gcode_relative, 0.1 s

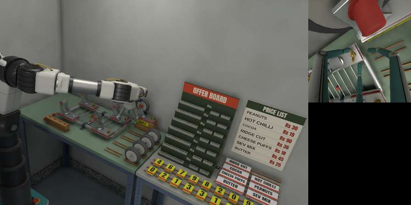R 651 -327 54, 25 15 -96, -83 -48 -29, 61, tips 0 -39 199, 31 18 199, -31 18 199. Base. Camera -636 -1120 981, 81 39 -45, 49 -86 13

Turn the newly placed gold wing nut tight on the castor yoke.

G91 G1 X-8.3 Y-1.7 Z-0.1
M100 (thumb) 0.0 -0.9 1.2
